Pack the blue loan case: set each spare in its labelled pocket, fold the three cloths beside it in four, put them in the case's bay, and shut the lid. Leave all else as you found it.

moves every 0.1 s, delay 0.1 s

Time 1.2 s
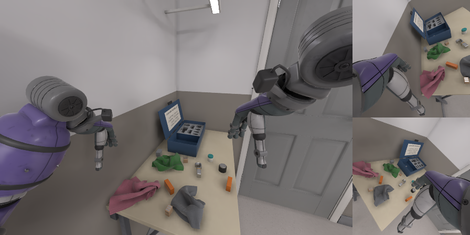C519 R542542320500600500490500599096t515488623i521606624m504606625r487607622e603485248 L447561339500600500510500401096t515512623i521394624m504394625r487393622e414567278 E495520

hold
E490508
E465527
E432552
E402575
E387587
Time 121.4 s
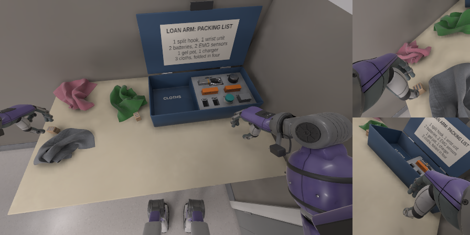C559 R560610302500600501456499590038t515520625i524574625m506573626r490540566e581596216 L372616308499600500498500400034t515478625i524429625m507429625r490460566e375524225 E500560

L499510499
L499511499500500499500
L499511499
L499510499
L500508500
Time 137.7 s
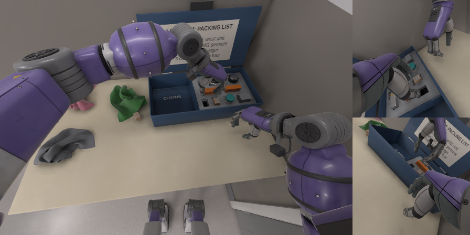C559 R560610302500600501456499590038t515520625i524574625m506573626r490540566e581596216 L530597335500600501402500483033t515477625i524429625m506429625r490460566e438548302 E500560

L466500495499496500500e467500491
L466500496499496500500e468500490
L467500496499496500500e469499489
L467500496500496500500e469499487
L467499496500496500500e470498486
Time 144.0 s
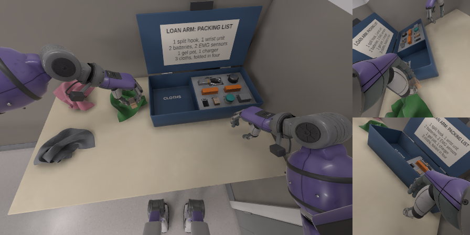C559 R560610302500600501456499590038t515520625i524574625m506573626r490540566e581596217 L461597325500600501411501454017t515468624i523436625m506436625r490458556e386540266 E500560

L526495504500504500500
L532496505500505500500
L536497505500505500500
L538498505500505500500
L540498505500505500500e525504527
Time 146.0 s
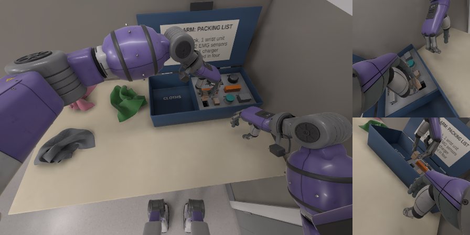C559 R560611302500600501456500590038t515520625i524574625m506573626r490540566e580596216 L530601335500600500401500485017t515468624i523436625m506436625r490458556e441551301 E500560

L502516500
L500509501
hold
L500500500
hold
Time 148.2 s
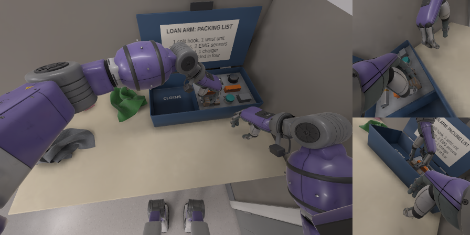C559 R560611302500600501456499590038t515520625i524574625m506573626r490540566e580596216 L532609334500600501401501485017t515468624i523436625m506436625r490458556e442554300 E500560

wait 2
L500501500
L500503500
L500503500
L500503500t502488496i500506498m499507498r500499500
L500503500
L500503500
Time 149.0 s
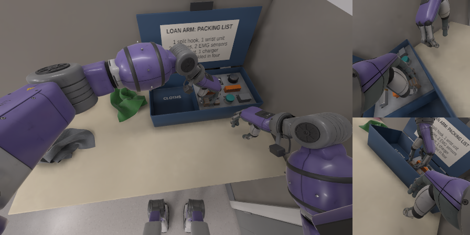C559 R560611302500600501456499590038t515520625i524574625m506573626r490540566e580596216 L532610334500600501401501485017t515468624i524436625m506436625r490457556e442555300 E500560

L500503500
L500503500
L500503500
L500502500
hold
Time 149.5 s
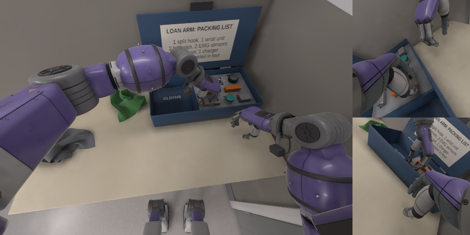C559 R560611302500600501456500590038t515520625i524574625m506573626r490540566e580596216 L532611334501600501401501485017t515468624i524436625m506436625r490457556e442556300 E500560

hold
Lt501490498i499505499m500505498
Lt501496499i500502499m500502499
Lt500501500i500499500m500499500
hold
Lt500501500i500498500m500498500
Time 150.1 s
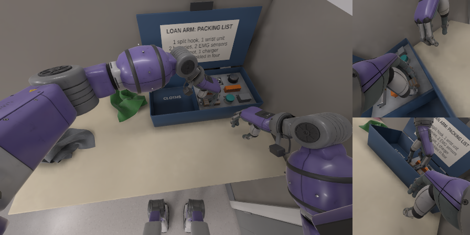C559 R560611302500600501456500590038t515520625i524574625m506573626r490540566e580596216 L532612334500600501401501485020t515470624i524435625m506435625r490457556e442556299 E500560

Lt500502500i500497500m500497500
Lt500502500
Li500499500m500497500
Li500501500m500497500
hold
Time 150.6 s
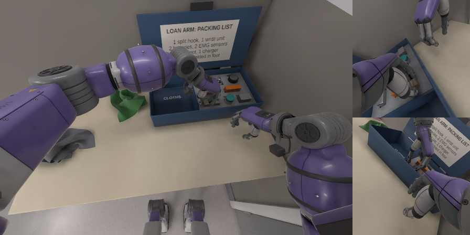C559 R560611302500600501456499590038t515520625i524574625m506573626r490540566e580596216 L532611334501600501401501485024t515472624i524433625m506433625r490457556e442556300 E500560

Lm500497501
L500497500
L500494500
L500489500t500502500r500501502
L500485500m500501500r500501505
L499483500i500499501r500501505
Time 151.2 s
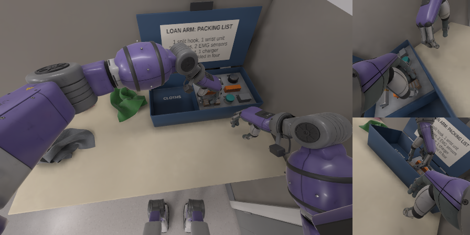C559 R560611302500600501456499590038t515520625i524574625m506573626r490540566e580596216 L532607334501600501401501485027t515473624i524433625m506430626r490458558e441554300 E500560

L497483500r500501505
L495484500r500501505
L493486499r500501504
L493488499r500501503
L493491500
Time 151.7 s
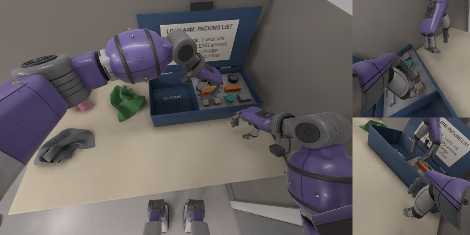C559 R560611302500600501456499590038t515520625i524574625m506573626r490540566e580596216 L529599334501600501401501484027t515474624i524432626m506431626r490459565e438550301 E500560

L496496499499500500500
hold
L500500500
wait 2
B499502500
B498505501
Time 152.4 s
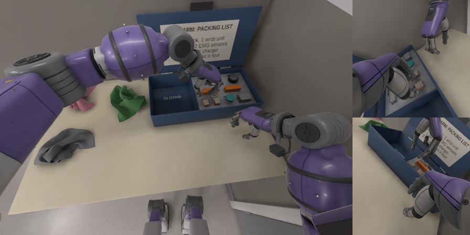C559 R560611302500600501456500590038t515520625i524574625m506573626r490540566e580596216 L528598334501600500401501484027t515474624i524432626m506431626r490460566e437550301 E500560

B497509502
B495514503
B494518503
B493522504
B491525504
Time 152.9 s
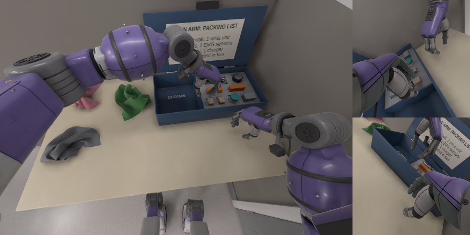C559 R560611302500600501456499590038t515520625i524574625m506573626r490540566e579596216 L528598334500600500401500484027t515474624i524432626m506431626r490460566e435550300 E500560

B490528505
B489530505
B488533506
B487535506
B487537507
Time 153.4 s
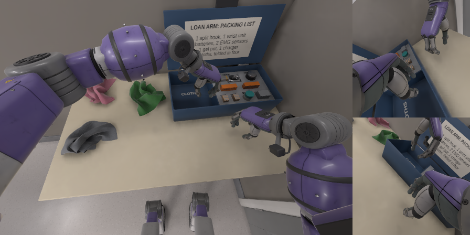C559 R560611302500600501456500590038t515520625i524574625m506573626r490540566e578596216 L528598334500600500401500484027t515474624i524432626m506431626r490460566e435550300 E500560

B487539507
B487538507
B486538507
B486539507
B487538507
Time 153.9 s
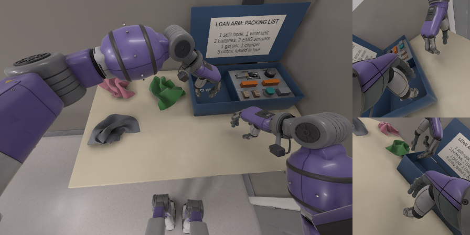C559 R560611302500600501456500590038t515520625i524574625m506573626r490540566e578596216 L528598334500600500401500484027t515474624i524432626m506431626r490460566e434550300 E500560

B487537506
B487535506
B488533506
B489531506
B490528505
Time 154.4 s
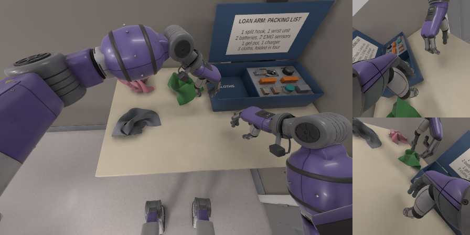C559 R560611302500600501456499590038t515520625i524574625m506573626r490540566e579596216 L528598334501600500401501484027t515474624i524432626m506431626r490460566e435550300 E500560

B491525504
B492522504
B494519504
B495515503
B496511502
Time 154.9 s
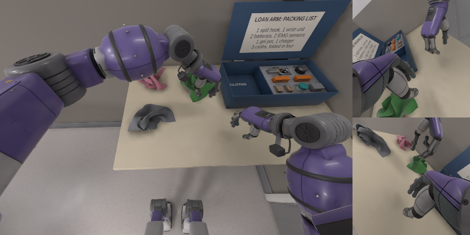C559 R560610302500600501457499590038t515520625i524574625m506573626r490540566e580596216 L528598334501600500401501484027t515474624i524432626m506431626r490460566e437550301 E500560

B498506501
hold
hold
hold
hold
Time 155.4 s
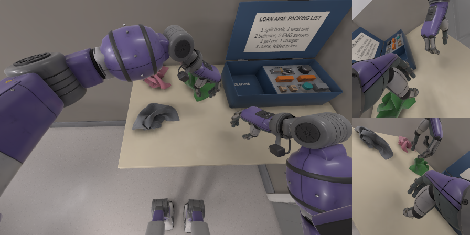C559 R560611302500600501456500590038t515520625i524574625m506573626r490540566e580596216 L528598334501600500401501484027t515474624i524432626m506431626r490460566e437550301 E500560

hold
hold
R499500501t500501500m500499500 L499500500m500501500
R494500503500499500500t500502499 L493499499500499500500t500504500i499497500m500497500
R488499505500498500500t501506499i499498500m500497499r500500499 L485498498500497500500
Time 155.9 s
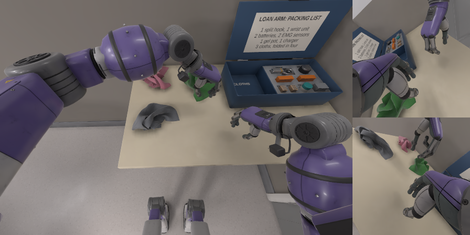C559 R559611302500600501456499590037t515521625i524574625m506572626r490540566e580596217 L528598334501600500401501484027t515474624i524432626m506432626r490460566e436550301 E500560

R481498508500496500500t500502500i500499501m500498500r500500501 L477497497500495500500
R476498511500495500500i500500501m500498499r500500501 L471496496500493500500
R472499512500495500500t500504499i500498499m500497499r500500499 L467495495500493500500
R470499513500495500500t500501500i500498500m500499500r500500499 L465496494500493500500
R469499513500495500500t500499500i500498500m500501501r500499500 L463496493500492500500
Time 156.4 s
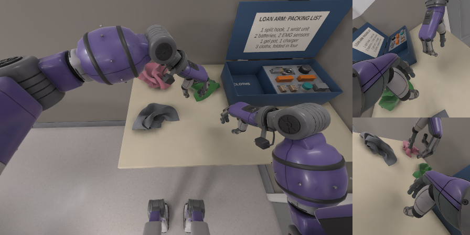C559 R547610307500600501449500586030t515525624i524571625m506569625r490540566e577598227 L514596332501600500403501474034t514478624i523429626m506428626r490460566e420549295 E500560

R470499513500494500500r500500501 L463497493499492500500e466494483
R470499513500494500500m500501500 L463498492499492501500e468493482
R471499513500494500500 L464499492500492501500e470494480
R471499513500494501500 L464500491500492500500
R471500512500495501500e482503520 L464500491499492500500
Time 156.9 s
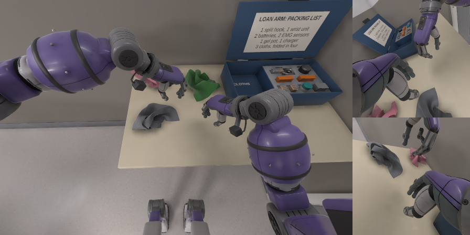C559 R531610314501600500440500580032t515523624i524570625m506570625r490540566e570600240 L494595327500600501409501459034t514478624i523429626m506428626r490460566e403547284 E500560

R471500512500495500500e481502519 L464500491499492500500
R471500512500494500500e486499519 L465500490500492500500
R470501512500493500500e496496521 L465501490500492501500
R468505512500493501500e497496522 L464503489500492501500
R468509513500493501500e495496520 L465503488500492500500
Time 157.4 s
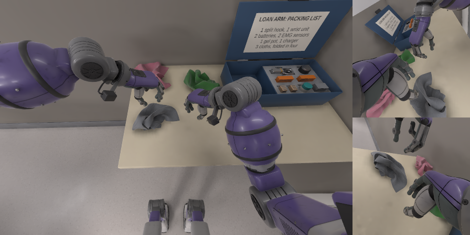C559 R515610321501600500432501573032t515523624i524570625m506570625r490540566e564599251 L475595322500600500416500446034t514478624i523429626m506428626r490460566e389543269 E500560

R468513513501493501500e497494519 L465503487499492500500
R471517512501494500500e496495515 L465503486499491500500
R477519509500494500500e498495513 L465504486500491500500
R484520506500495501500e504496509 L468504487500492500500
R491521503501497501500e505498503 L471505487500493500500
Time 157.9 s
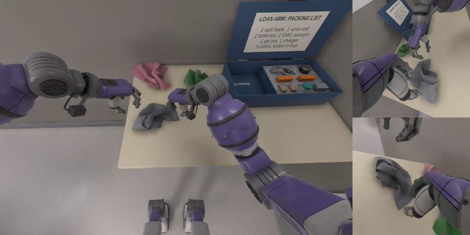C559 R501618327501600500424501565032t515523624i524570625m506570625r490540566e563596259 L456597315500600501425501434034t514478624i523429626m506428626r490460566e380537252 E500560

R496520501500498500500 L476504489500495500500
R499516500500499500500 L483503492499496500500
R500510501 L491502496
L497501499
R500500500
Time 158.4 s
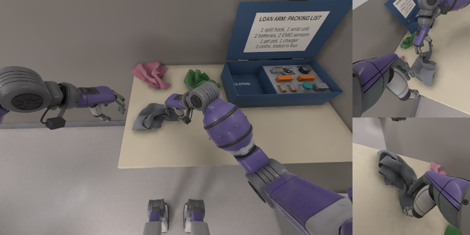C559 R499626327500600500422500563032t515523624i524570625m506570625r490540566e563597258 L447598310501600500431500428034t514478624i523429626m506428626r490460566e377533244 E500560

hold
hold
R500501500
R500502500
R500503500
R500503500
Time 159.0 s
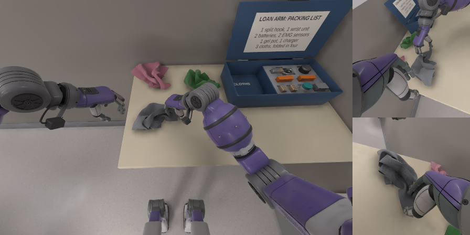C559 R499627327500600500422500563032t515523624i524570625m506570625r490540566e563597258 L447598311500600500430500428034t514478624i523429626m506428626r490460566e377533244 E500560

R500503500
R500503500
R500504500
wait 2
Rt500505500i500495500m500496500
hold
Ri500495500m500496500
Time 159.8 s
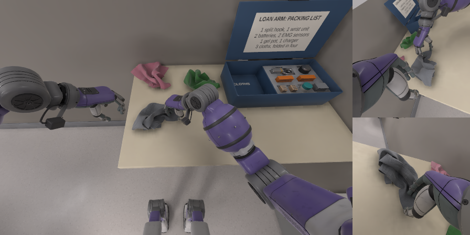C559 R499628327500600500422500563029t515524624i524568626m506568625r490540566e563597258 L447598311500600500430500428034t514478624i523429626m506428626r490460566e377533244 E500560

R501503499t500504500i500495500m500496500
Rt500504500i500495500m500496500
Ri500495500m500496500
Rt500504500i500494500m500495500
Rt500504500i500494500m500495500
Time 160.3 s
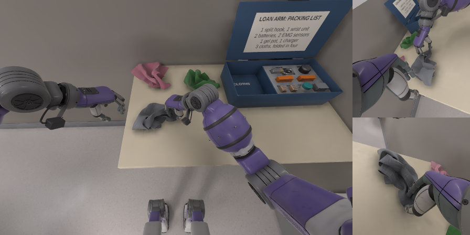C559 R499627327500600500422500563017t515529624i524561626m506562625r490540566e563597258 L447598311500600500430500428034t514478624i523429626m506428626r490460566e377533244 E500560

Rt500504500i500494500m500495500
Rt500505500i500494500m500495500
Rt500505500i500494500m500495500
Rt500505500i500494499m500495500
Rt500506500i500494499m500495500
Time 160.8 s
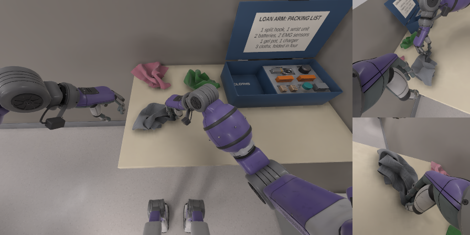C559 R499627327500600500422500563004t515534625i524552626m506555625r490540566e563597258 L447598311500600500430500428034t514478624i523429626m506428626r490460566e377533244 E500560

Rt500506500m500495500
Rt500507500m500494500
Rt500507500m500495500
Rt500507499
Rt501514495i498496498m499494496r500500499
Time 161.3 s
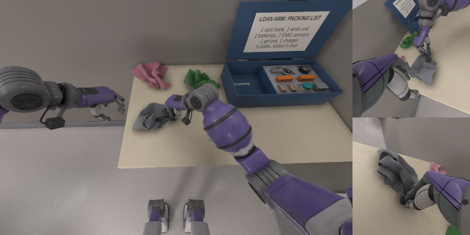C559 R499627327500600500422500563000t515538626i525548625m507549626r490540566e563597258 L447598311500600500430500428034t514478624i523429626m506428626r490460566e377533244 E500560

R500503500t502525489i496490496m498489493r500500497
Rt503532484i495487494m498485491
R500502500t503529486m498488493r500500497
Rr500500497
R501503500i496484493r500500497
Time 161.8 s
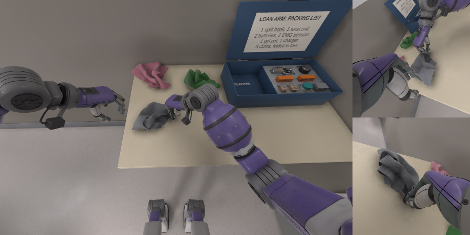C559 R499628327500600500422500563000t515544624i522550625m506545624r490540563e563597258 L447598311500600500430500428034t514478624i523429626m506428626r490460566e377533244 E500560

R501503500r500500497
Rr500500497
Ri494488494
Ri494489495r500501497
hold
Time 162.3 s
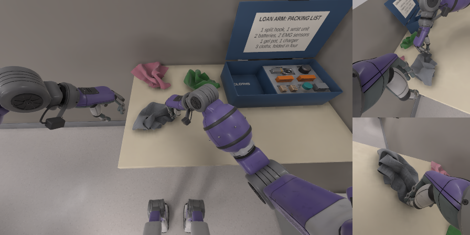C559 R499628327500600500422500563000t515544624i525545624m506545624r490540558e563597258 L447598311500600500430500428034t514478624i523429626m506428626r490460566e377533244 E500560

hold
Rr500501499
R500504500r500502499
hold
R501503499
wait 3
R501499500
R501497499
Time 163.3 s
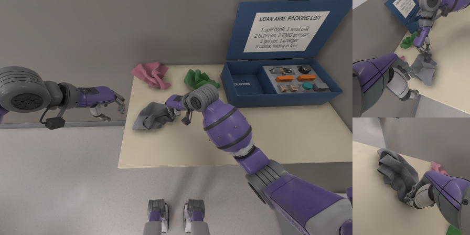C559 R499628327500600500422500563000t515545624i525545624m506545624r490543556e563597258 L447598311500600500430500428034t514478624i523429626m506428626r490460566e377533244 E500560

R501494499
R501491499
R502488500
R502487500
R502488499
